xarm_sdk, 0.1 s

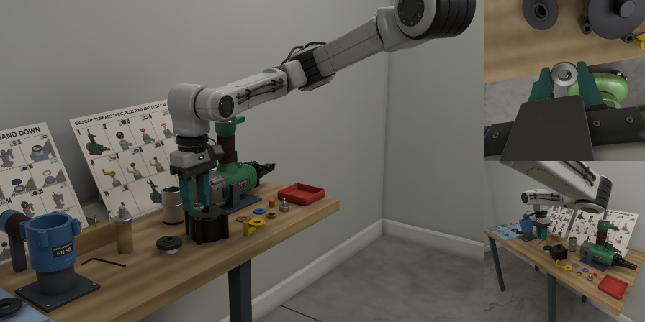R 672 330 124, 0 0 -100, 23 -97 0, 35. Camera -342 912 555, 79 -55 -28, -58 -81 -3
arm.set_servo_cartesian([672.2, 330.0, 123.8, 179.9, 0.2, 13.4])
arm.set_gripper_position(314)

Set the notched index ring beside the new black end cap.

arm.set_servo_cartesian([665.9, 336.6, 71.5, 180.1, 0.0, 13.4])
arm.set_gripper_position(0)
